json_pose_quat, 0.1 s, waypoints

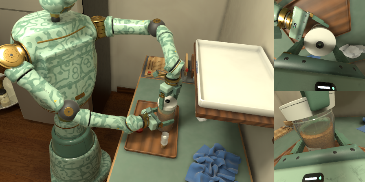R 535 235 944, 36 92 -13, 93 -37 -2, 92. L 540 231 1036, 0 0 -100, 12 99 0, 95. Base. Camera 959 -556 1761, -49 63 -60, 77 64 4
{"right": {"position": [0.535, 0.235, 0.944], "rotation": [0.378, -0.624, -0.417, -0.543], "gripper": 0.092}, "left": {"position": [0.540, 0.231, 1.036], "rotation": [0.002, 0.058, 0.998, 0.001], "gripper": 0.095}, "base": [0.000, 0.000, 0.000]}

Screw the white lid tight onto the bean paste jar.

{"right": {"position": [0.534, 0.236, 0.945], "rotation": [0.379, -0.624, -0.417, -0.541], "gripper": 0.083}, "left": {"position": [0.539, 0.231, 1.034], "rotation": [0.004, 0.355, 0.935, 0.000], "gripper": 0.085}}
